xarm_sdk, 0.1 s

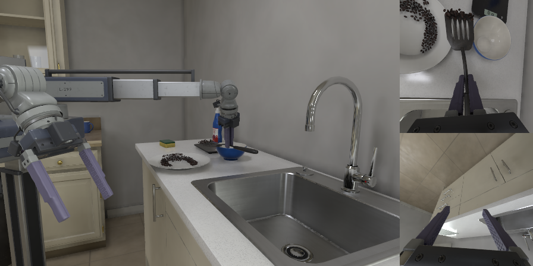R 606 -171 130, 57 0 -82, 0 100 0, 80. L 648 516 106, -9 38 -92, 51 81 28, 9. Camera 938 -457 308, -39 91 -15, 92 40 0
right.set_servo_cartesian([606.1, -170.9, 130.4, 179.9, 35.0, 179.9])
right.set_gripper_position(850)
left.set_servo_cartesian([648.3, 516.1, 106.0, 162.8, -15.6, 152.3])
left.set_gripper_position(91)

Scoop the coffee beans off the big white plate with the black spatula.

right.set_servo_cartesian([605.9, -171.1, 130.5, 179.9, 35.0, 179.9])
left.set_servo_cartesian([685.7, 546.7, 105.8, 162.6, -15.6, 152.3])
left.set_gripper_position(0)
